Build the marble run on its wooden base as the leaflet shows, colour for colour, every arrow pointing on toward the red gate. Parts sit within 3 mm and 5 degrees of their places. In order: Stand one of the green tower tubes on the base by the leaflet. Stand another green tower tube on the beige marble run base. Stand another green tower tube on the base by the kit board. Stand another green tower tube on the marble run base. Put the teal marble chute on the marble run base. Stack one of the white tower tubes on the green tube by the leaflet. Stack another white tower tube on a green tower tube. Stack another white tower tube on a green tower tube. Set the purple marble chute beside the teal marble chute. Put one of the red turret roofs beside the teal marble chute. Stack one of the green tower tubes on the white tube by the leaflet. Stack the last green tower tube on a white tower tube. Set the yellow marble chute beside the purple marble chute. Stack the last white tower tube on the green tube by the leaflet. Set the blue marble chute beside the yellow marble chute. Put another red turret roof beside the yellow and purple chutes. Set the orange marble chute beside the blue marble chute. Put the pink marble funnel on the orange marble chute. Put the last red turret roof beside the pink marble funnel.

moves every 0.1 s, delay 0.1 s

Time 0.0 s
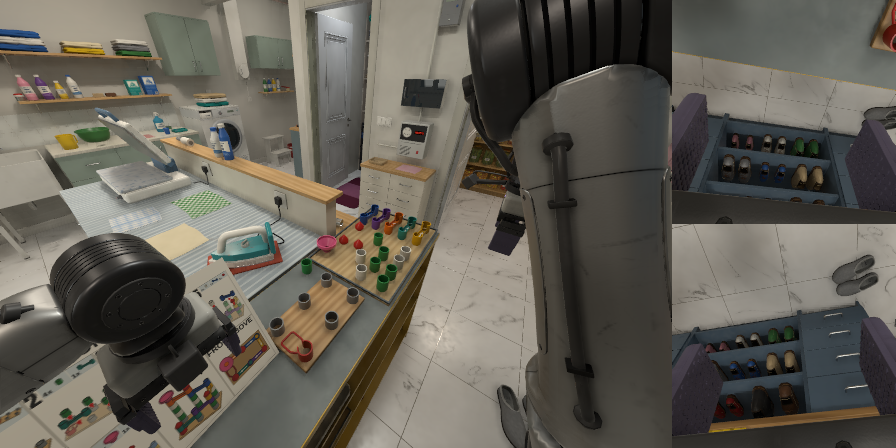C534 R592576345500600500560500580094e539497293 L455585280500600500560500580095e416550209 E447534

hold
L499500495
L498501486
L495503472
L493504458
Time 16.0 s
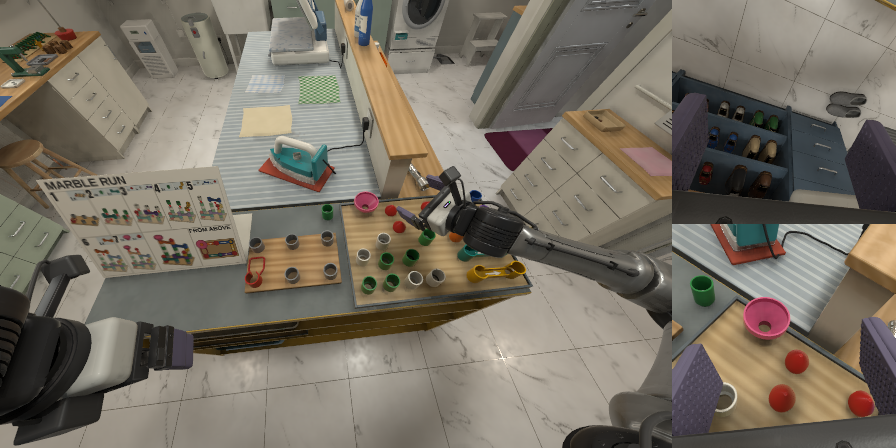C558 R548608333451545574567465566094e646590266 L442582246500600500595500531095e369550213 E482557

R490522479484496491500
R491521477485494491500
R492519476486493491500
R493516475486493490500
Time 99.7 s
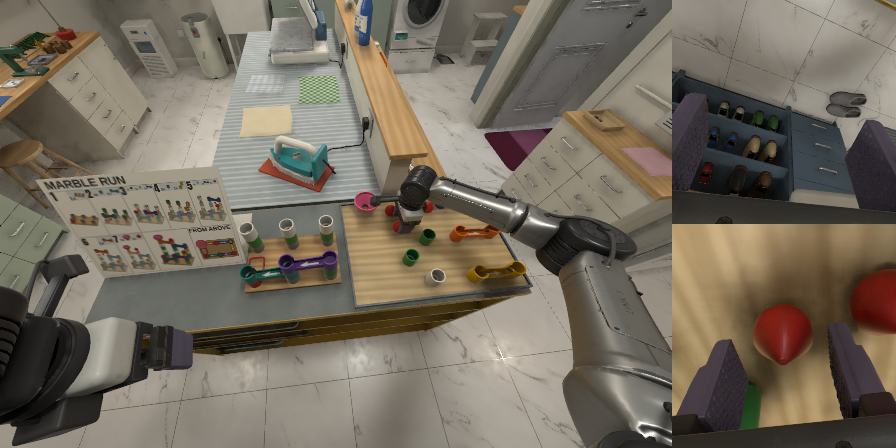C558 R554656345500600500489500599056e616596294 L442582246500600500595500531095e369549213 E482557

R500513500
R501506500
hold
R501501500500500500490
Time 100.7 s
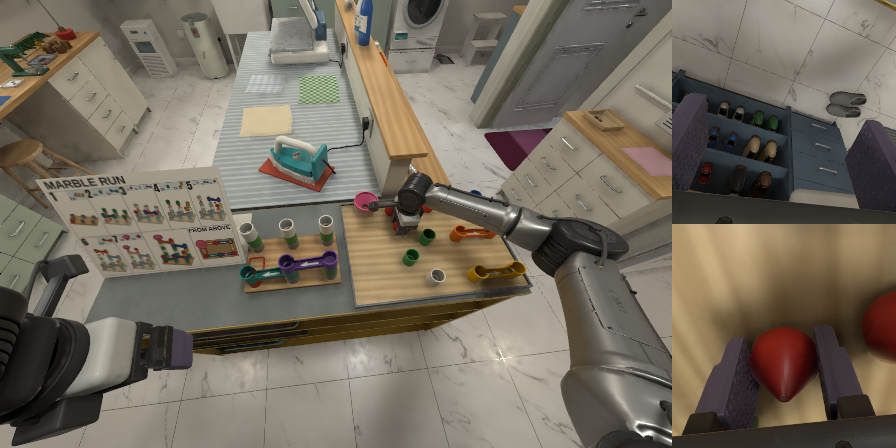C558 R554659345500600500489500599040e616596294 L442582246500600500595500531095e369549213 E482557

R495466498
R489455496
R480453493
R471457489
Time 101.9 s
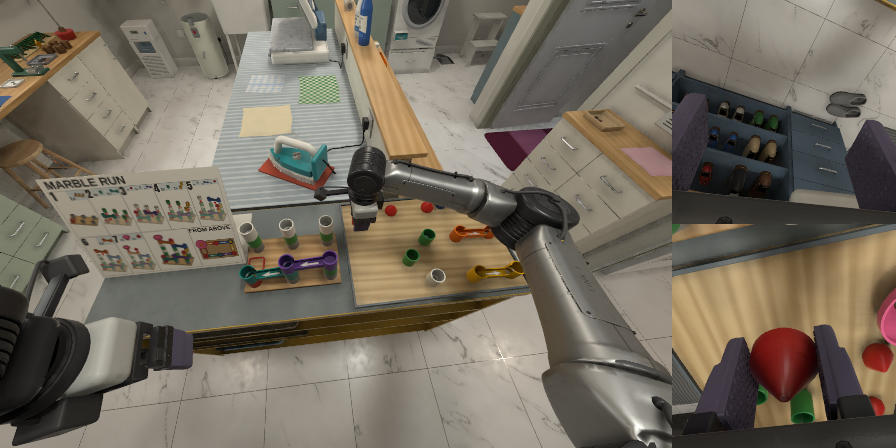C558 R511626327500600500489500599040e588590308 L442582246500600500595500531095e369549213 E482557

R450493480
R450494480e453497506
R450494479e452495504
R449493479
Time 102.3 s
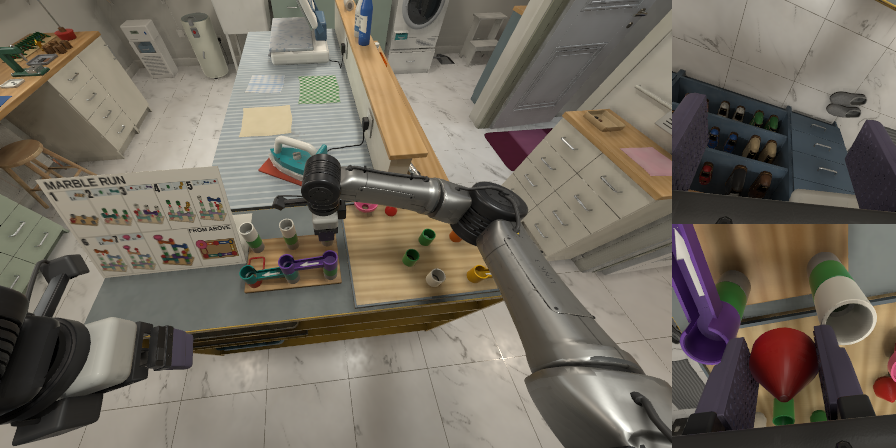C558 R489623318500600500489500599040e567589311 L442582246500600500595500531095e369549213 E482557

R449493479
R450493480
R450493480
R450494480
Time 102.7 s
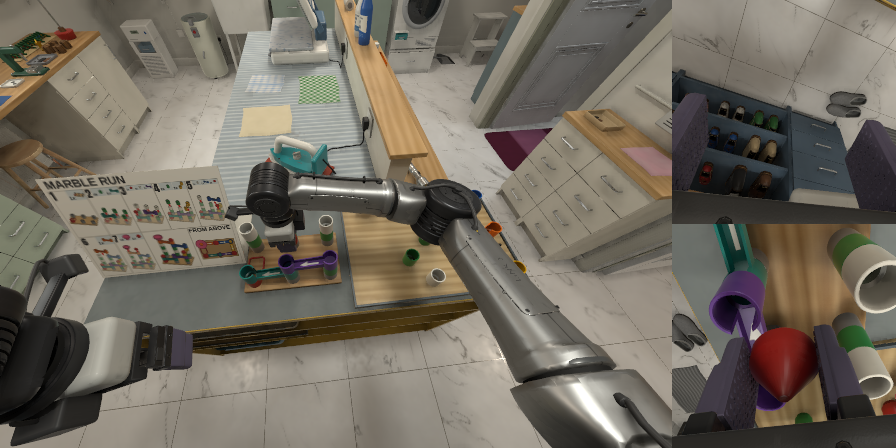C558 R467620309500600500489500599040e545587308 L442581246500600500595500532095e369549213 E482557

R450499480
R453506481
R464518485
R477527490
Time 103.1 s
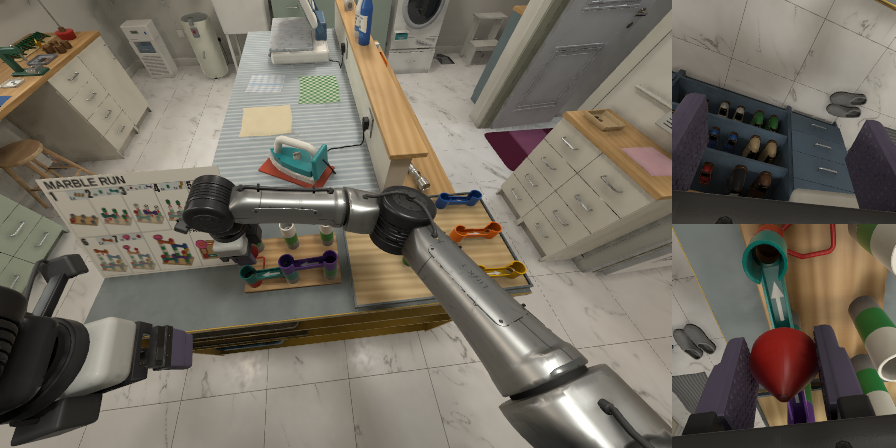C558 R446621300500600500489500599040e526587301 L442581246500600500595500531095e369549213 E482557

R490525495
R497517499
R500509501
hold
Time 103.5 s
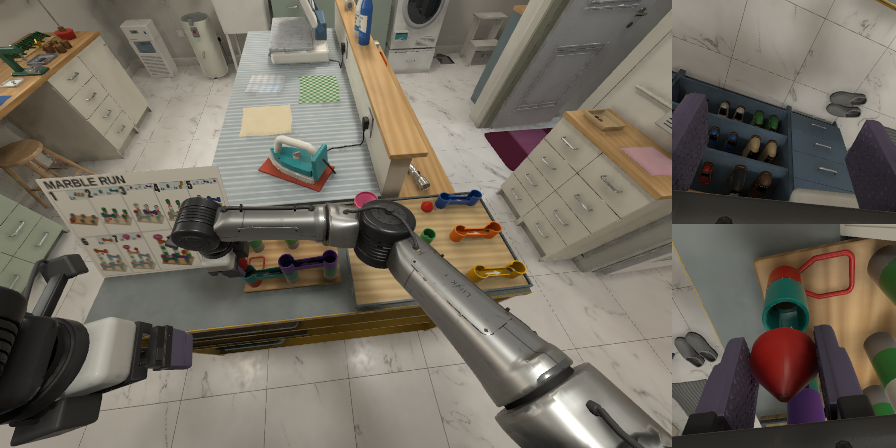C558 R442630298500600500489500599040e523591299 L442581246500600500595500531095e369549213 E482557

R500500500
hold
hold
R502507500e502500501
R503515500
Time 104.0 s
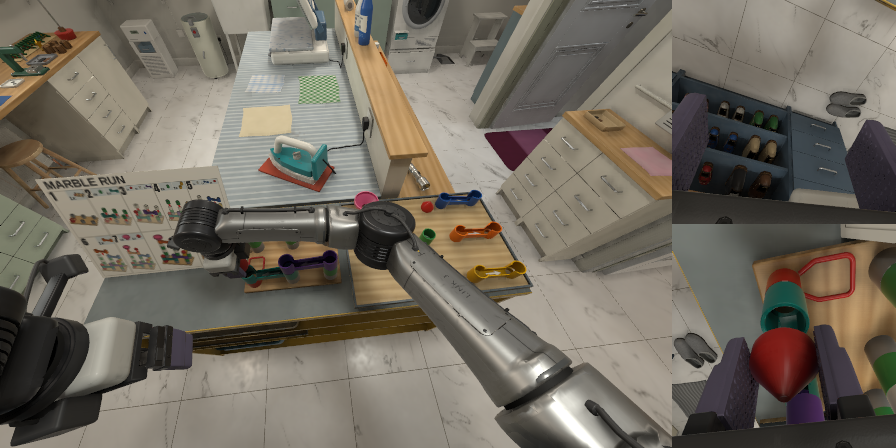C558 R442631298500600500489500599040e524591299 L442581246500600500595500531095e369549213 E482557

R503516501
R502514500
R501511500
R500509500
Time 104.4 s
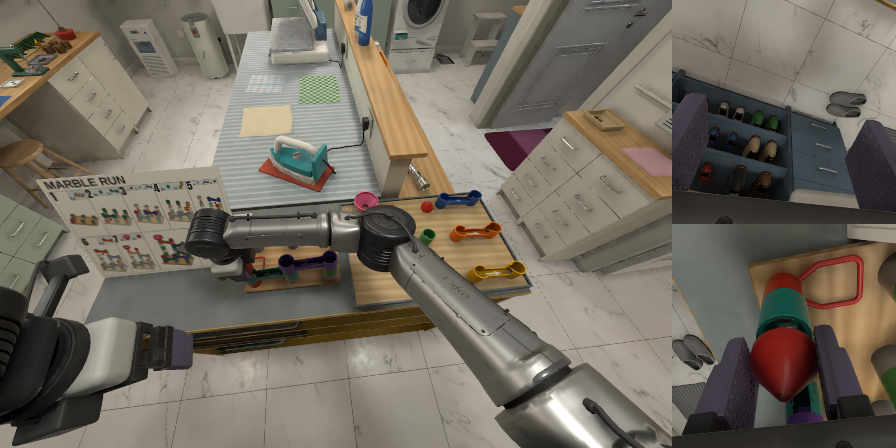C558 R443638298500600500489500599040e525594299 L442582246500600500595500531095e369549213 E482557

R500508501
R500508500
hold
hold
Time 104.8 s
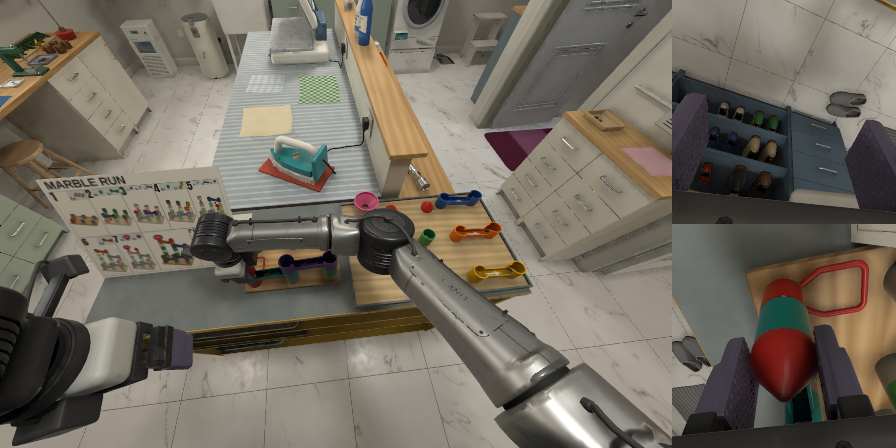C558 R443640299500600500489500599040e525596298 L442582246500600500595500531095e369549213 E482557

hold
R500502500500500500516
hold
hold
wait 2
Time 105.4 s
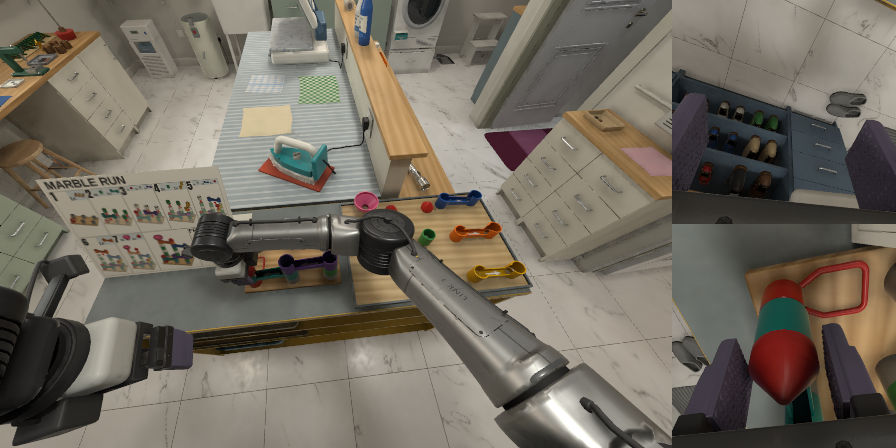C558 R443641299500600500489500599056e525596298 L442582246500600500595500531095e369549213 E482557

hold
hold
hold
R501491500
R505482501
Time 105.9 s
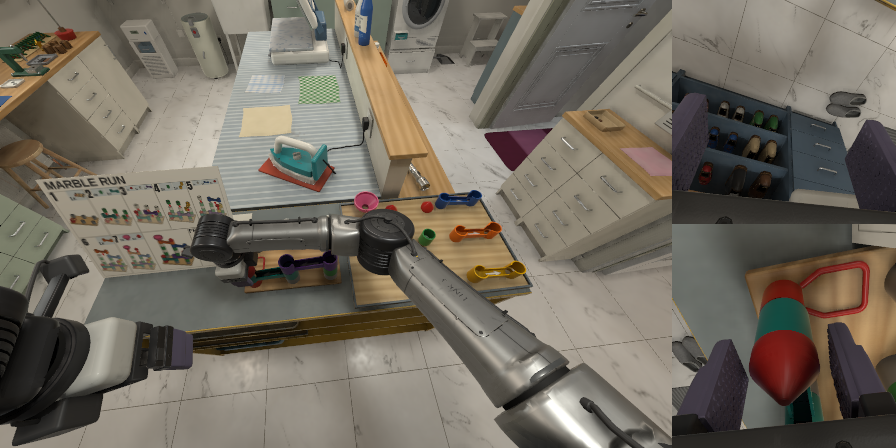C558 R443639299500600500489500599056e525595299 L442582246500600500595500531095e369549213 E482557

R516476503
R529474504500501500496
R542478506500502499500
R550485507500503499500
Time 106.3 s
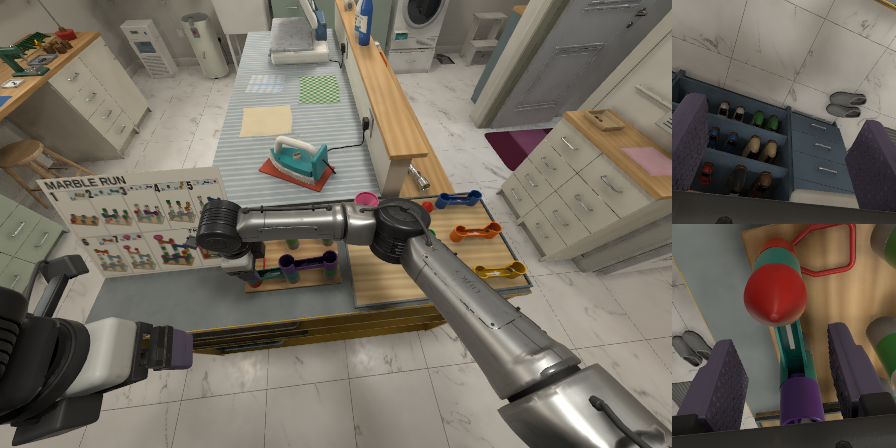C558 R455629300500600500490500600052e536592304 L442582246500600500595500531095e369549213 E482557

R554492507500503500500e553498515
R556497507499503500500
R556499508499503499500
R555500508499504499500
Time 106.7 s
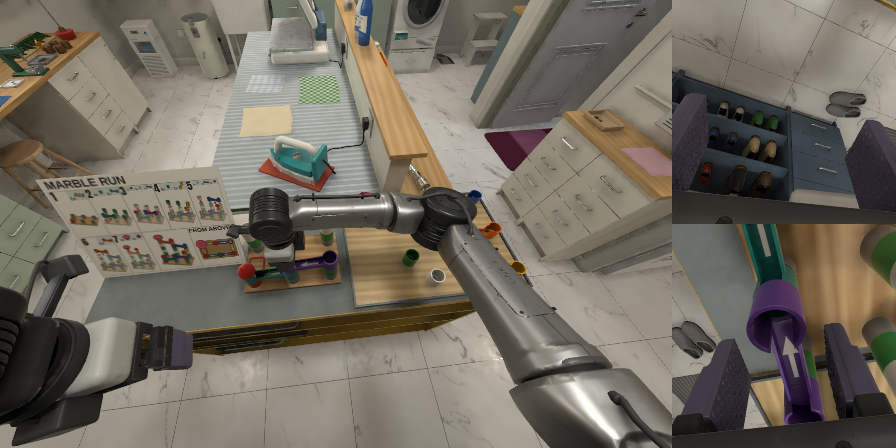C558 R479627304500600500495500600052e559592310 L442582246500600500595500531095e369549213 E482557

R555500507500504500500
R556500507500504500500
R556500508500504499500
R555500508499504499500
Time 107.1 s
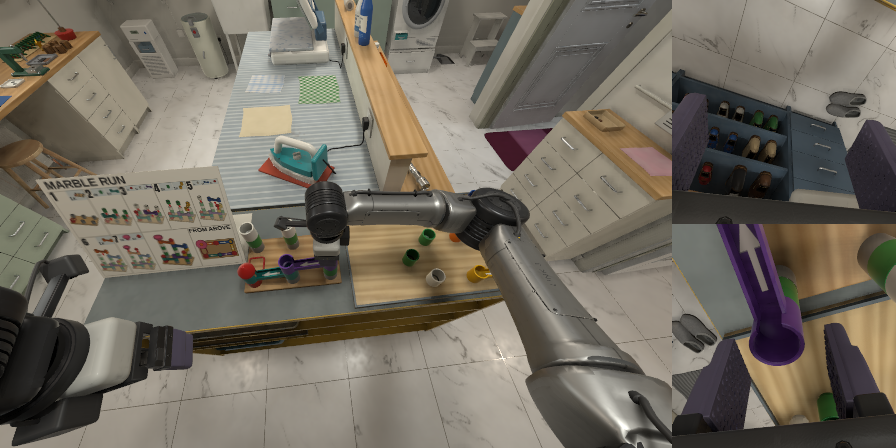C558 R503626307500600501501499600052e583593308 L442582246500600500595500531095e369549213 E482557

R555500507499504500500
R555500507500504500500
R555500507500504499500
R554499508500504499500
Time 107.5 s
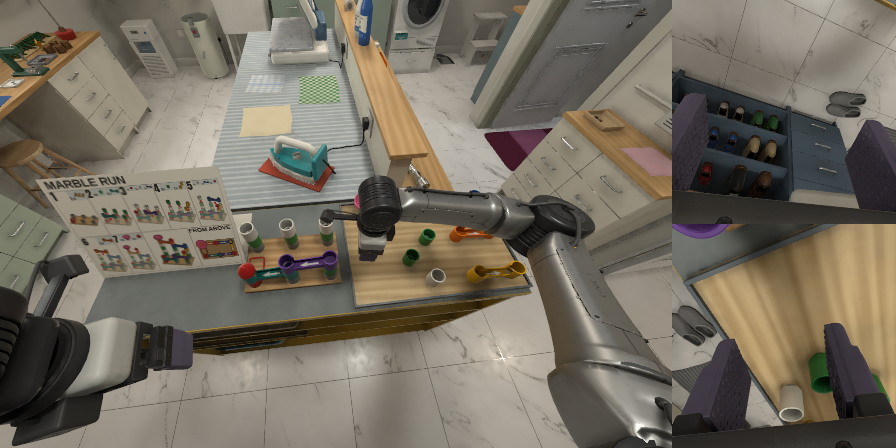C558 R527626311500600500507500600052e607591301 L442582246500600500595500531095e369549213 E482557

R554500508500504500500e549487474
R554503507500504500500e547486471
R549511506500503500500
R540521505500502500500
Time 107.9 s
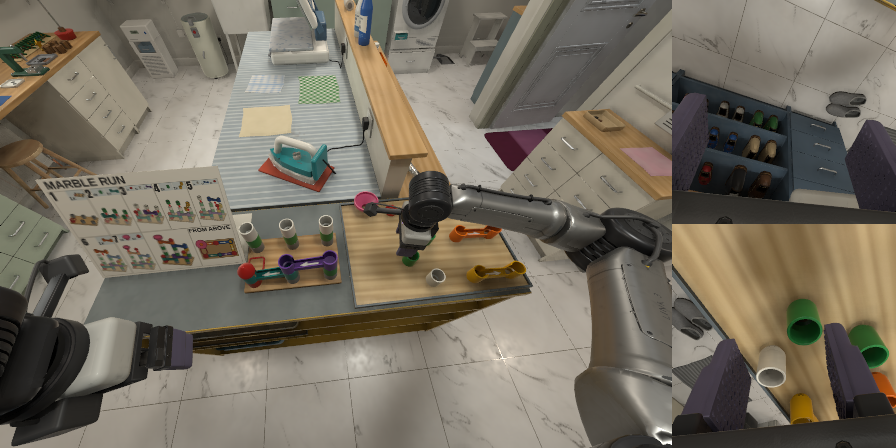C558 R550628314500600500513500599052e627586289 L443582246500600500595500531095e369549213 E482557

R528530504500502500500
R518534503500502499500
R508528501
R502518501
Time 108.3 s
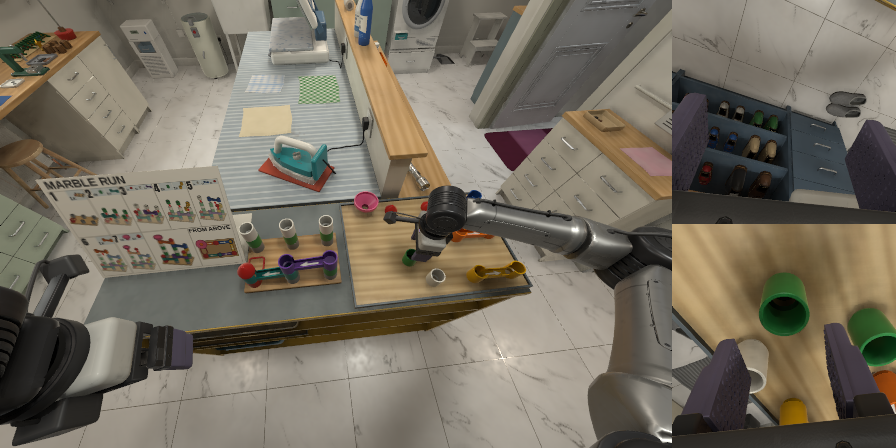C558 R559641315500600500515500599052e633588283 L442582246500600500595500532095e369549213 E482557

R500509500
hold
hold
hold
R497507501
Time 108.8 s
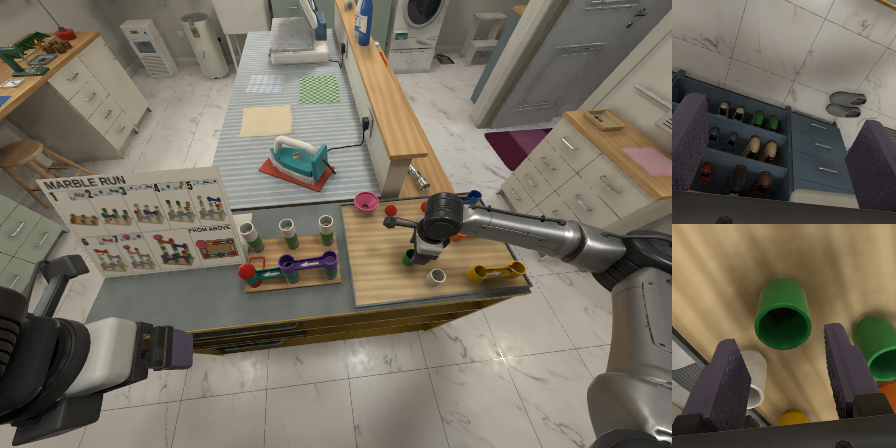C558 R559644315501600500515500599052e633589283 L442582246500600500595500531095e369549213 E482557

R495515502
R496522501
R498525500500500501480
R499521500
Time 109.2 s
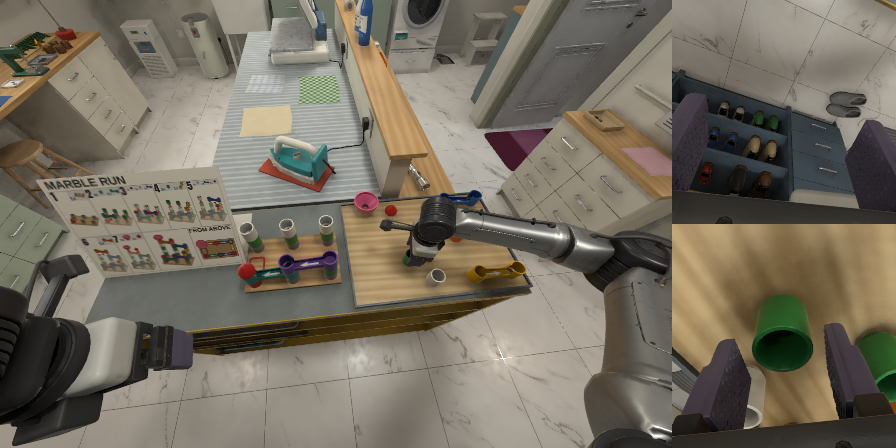C558 R557651316500600500515500599052e631593283 L442582246500600500595500531095e369549213 E482557

R500514500
R500507500
hold
hold
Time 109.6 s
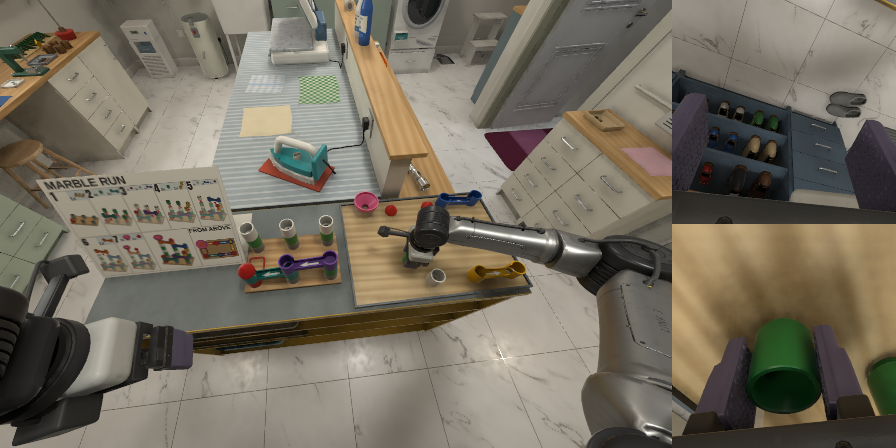C558 R557656316500600500515500599038e631594283 L442582246500600500595500531095e369549213 E482557

R500501500500500500490
R500501500500500500490
R500500500500500500490
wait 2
R500492500
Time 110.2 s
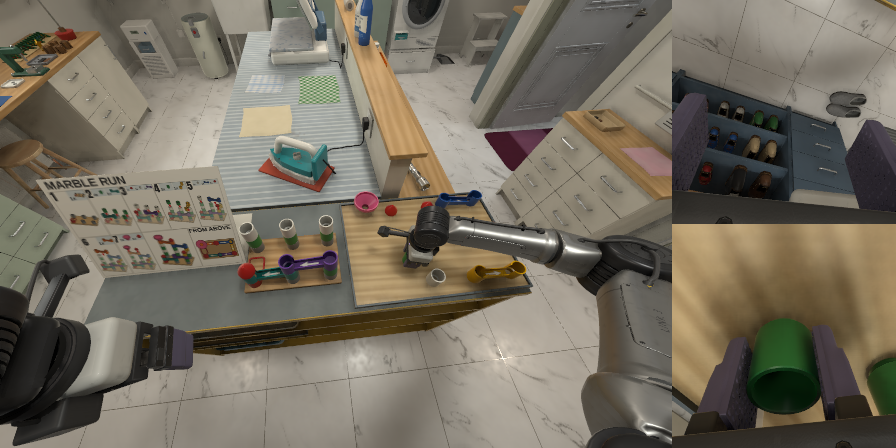C558 R557656316500600500515500599038e631594283 L442582246500600500595500531095e369549213 E482557

R498481500
R493467501
R486458502
R475457503e483489519
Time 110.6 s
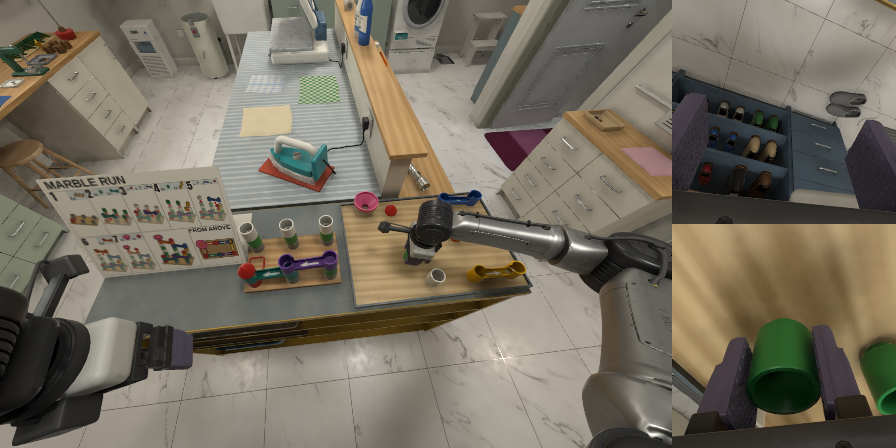C558 R555645316500600501515500599038e630591286 L442582246500600500595500531095e369549213 E482557

R465462504
R456470504
R451479504
R448485505
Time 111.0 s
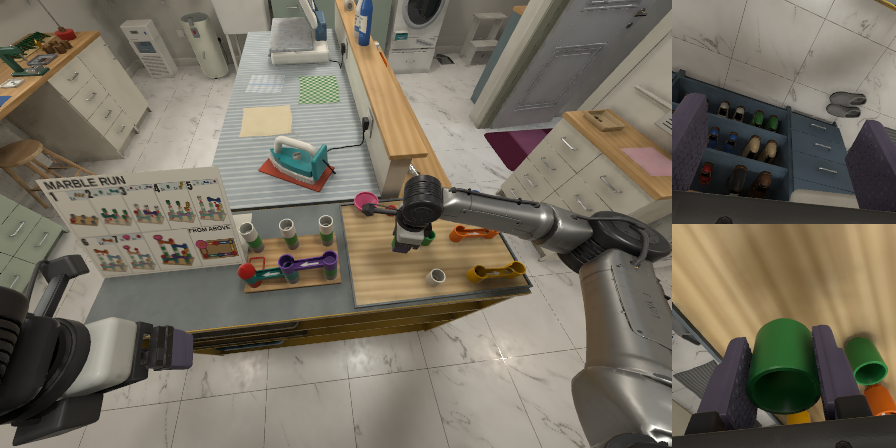C558 R539630317500600500515500599038e615590297 L442582246500600500595500531095e369549213 E482557

R446489506
R445491506
R445492505
R446492505500500500500e447496516
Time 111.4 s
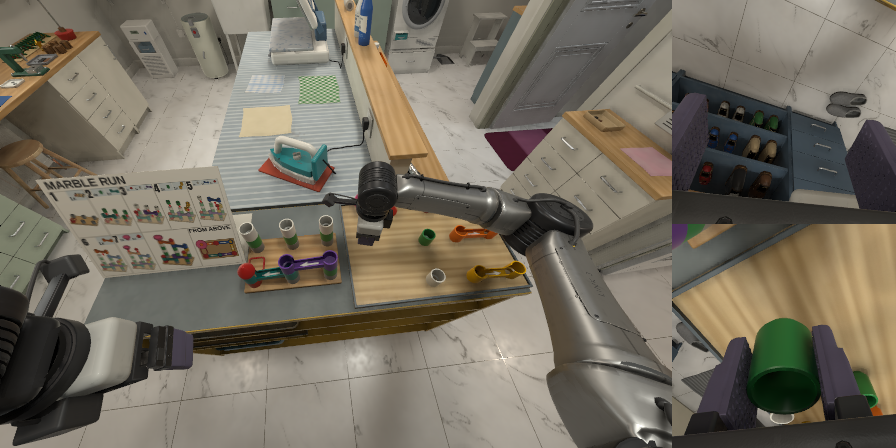C558 R515625319500600500515500599038e592591307 L442582246500600500595500531095e369549213 E482557

R446491505e447493513
R446491505
R445492505
R445491505
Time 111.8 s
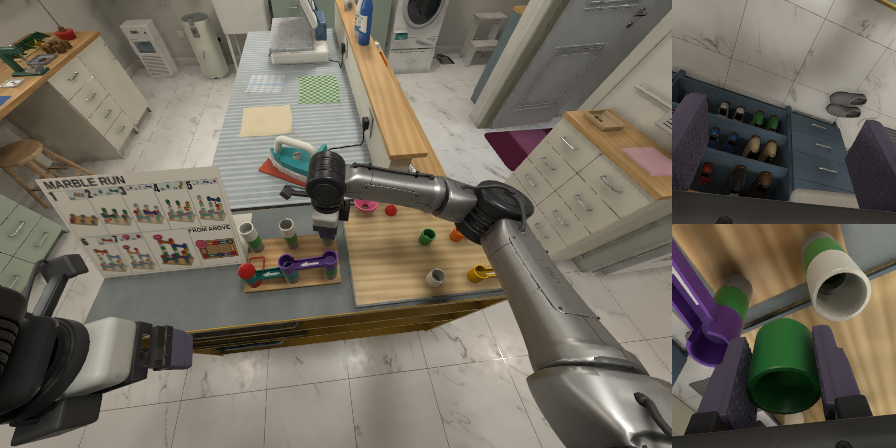C558 R491621321501600499515500599038e568588311 L442581246500600500595500531095e369549213 E482557

R446491506
R446491506
R445492505
R445492505
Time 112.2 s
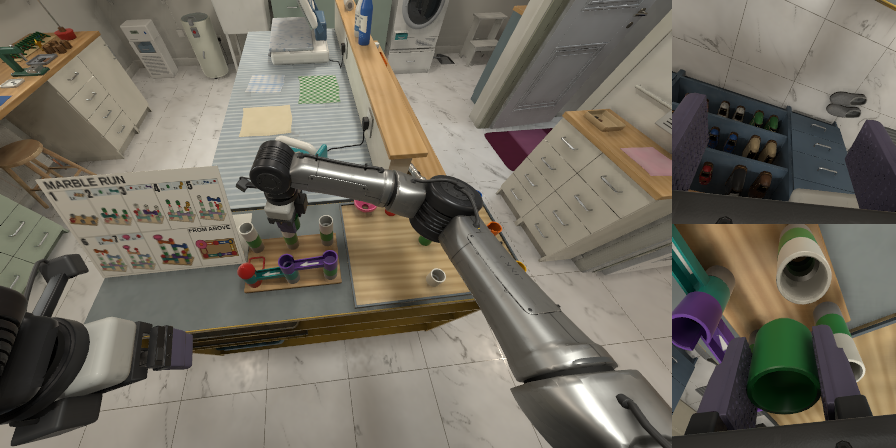C558 R467618324501600499515501599038e543584309 L443581246500600500595500531095e369549213 E482557

R446494506
R451500506
R459507504
R474512503
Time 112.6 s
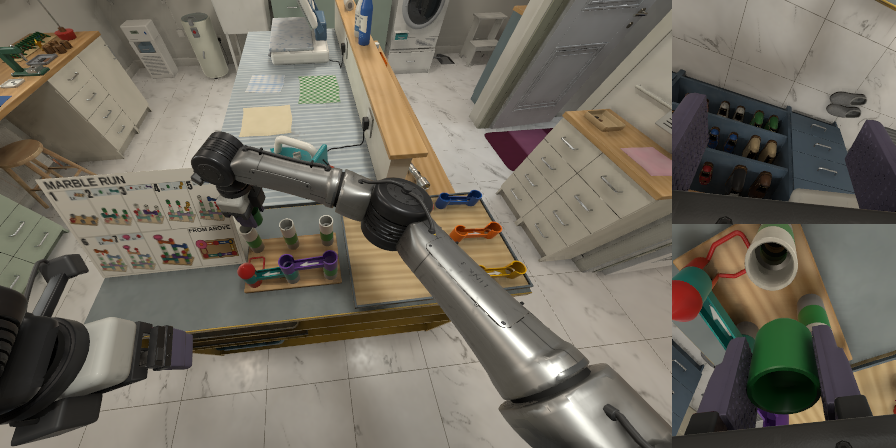C558 R445616325501600499515501599038e519579299 L442581246500600500595500531095e369549213 E482557

R489512502
R498508502
hold
hold
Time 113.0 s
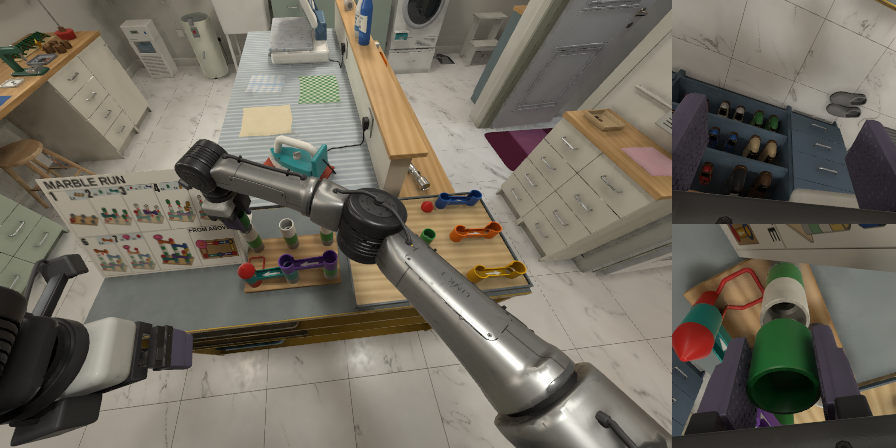C558 R440620326500600500515500599038e516580297 L443581246500600500595500531095e369549213 E482557

hold
R500506500
R500511500
R500512500
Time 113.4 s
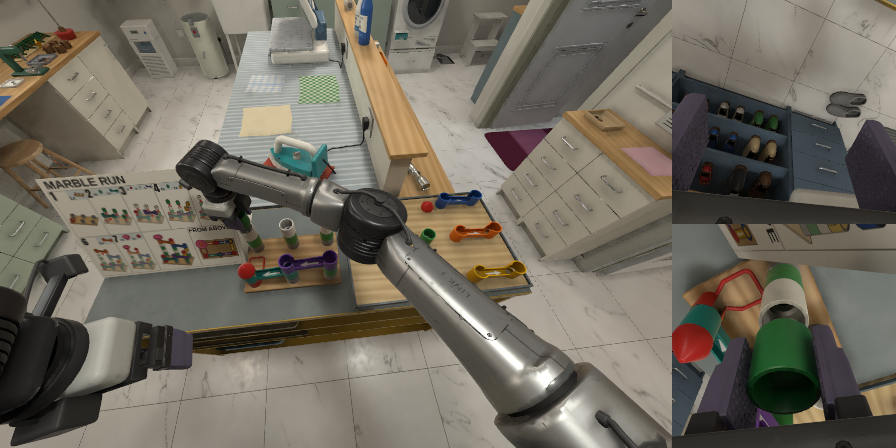C558 R440622326500600500515500599038e516581297 L442581246500600500595500531095e369549213 E482557

R500510500e500502500
R500509500
R500507501
R500505500
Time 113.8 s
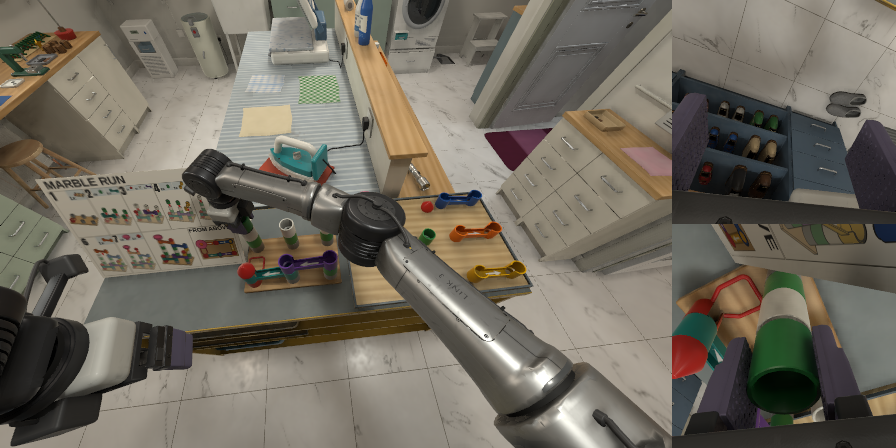C558 R440626326500600500515500599038e516583297 L442581246500600500595500532095e369549213 E482557

hold
hold
R500500500
hold
hold
hold
R500500500500500500514
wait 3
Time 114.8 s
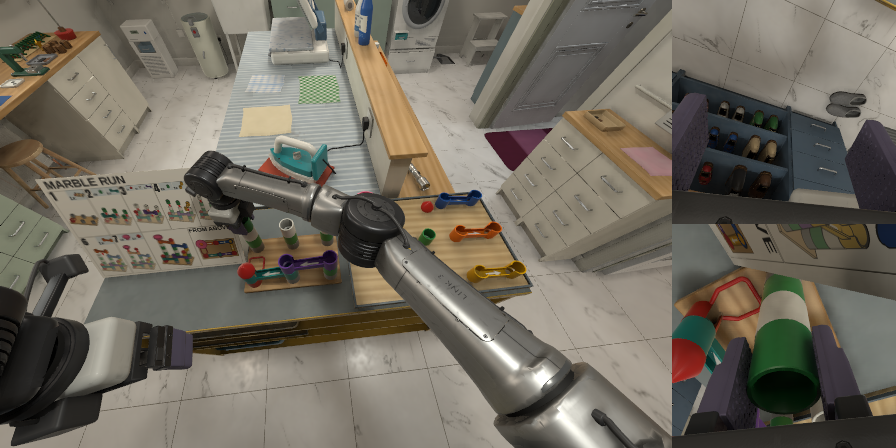C558 R440627326500600500515500599038e516583297 L442581246500600500595500531095e369549213 E482557

hold
hold
hold
hold
R500493500
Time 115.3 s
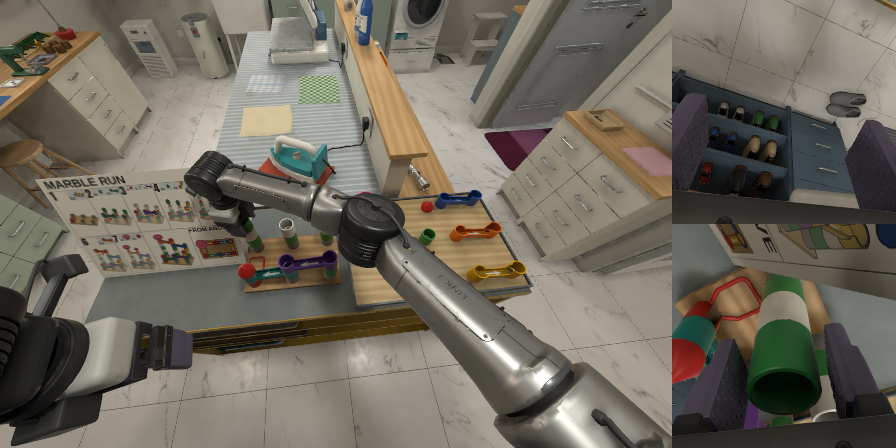C558 R440627326500600500515500599052e516583297 L442581246500600500595500531095e369549213 E482557

R500484500
R501471500
R506464500
R519473501
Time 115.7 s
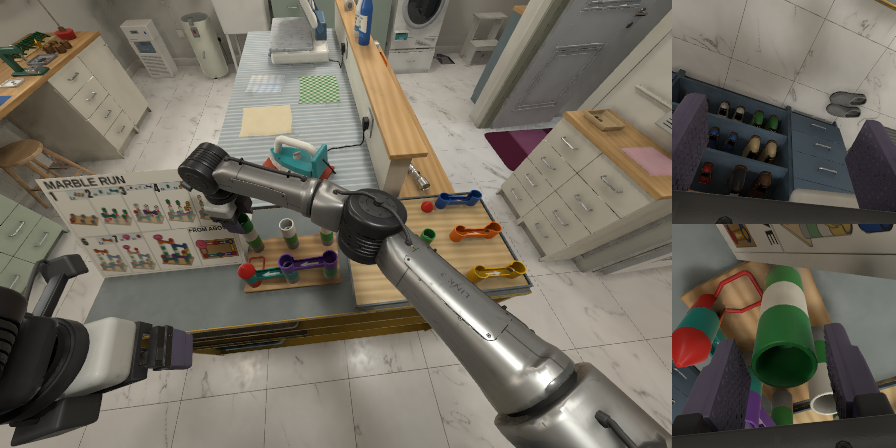C558 R440618326500600500515500599052e517577298 L442581246500600500595500531095e369549213 E482557

R534490502
R545504502e549510522
R550511502
R552514503
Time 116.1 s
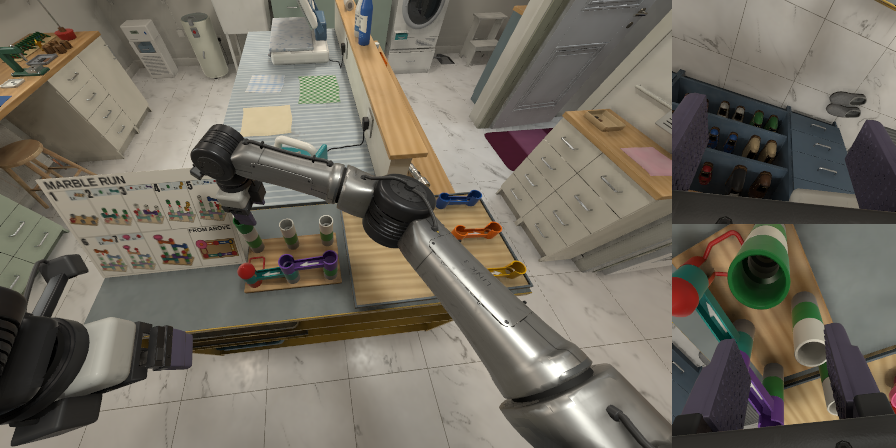C558 R455614327500600500515500599052e537581307 L442582246500600500595500531095e369549213 E482557

R553514503
R554514502
R553515502
R553515502e552508502
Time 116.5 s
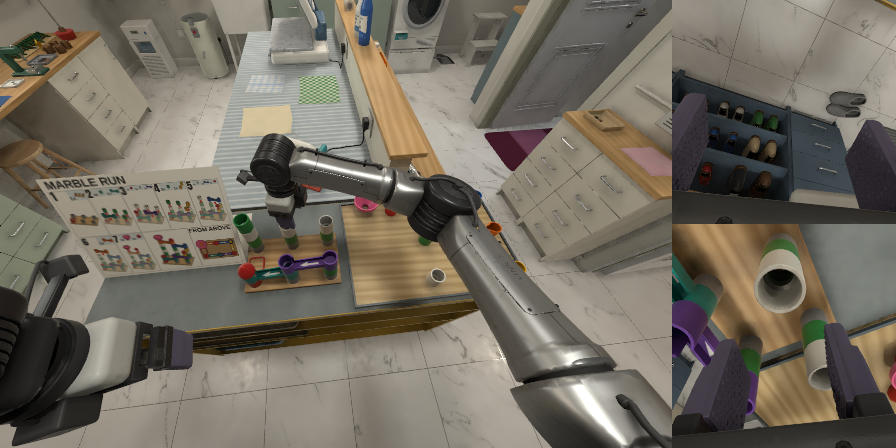C558 R478620328500600501515500599052e560587311 L442582246500600500595500531095e369549213 E482557

R553514502
R552513503
R552513503
R552514502
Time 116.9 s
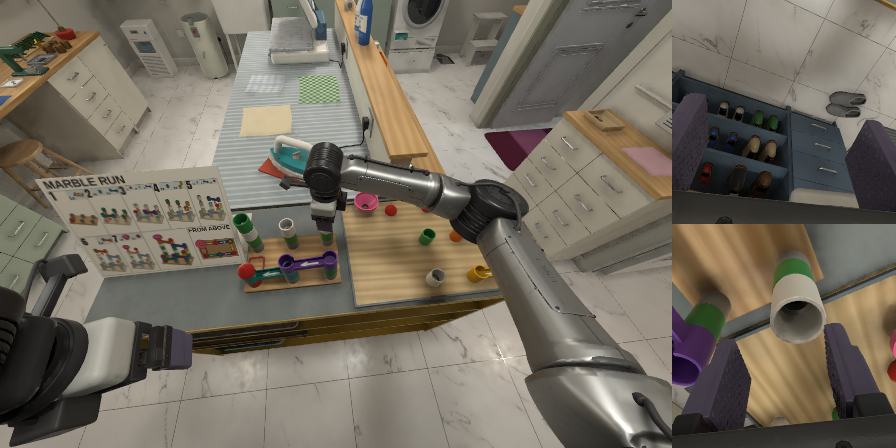C558 R501625330500600500515500599052e583590309 L442581246500600500595500531095e369549213 E482557

R552514502
R552513503
R552513503
R552513503
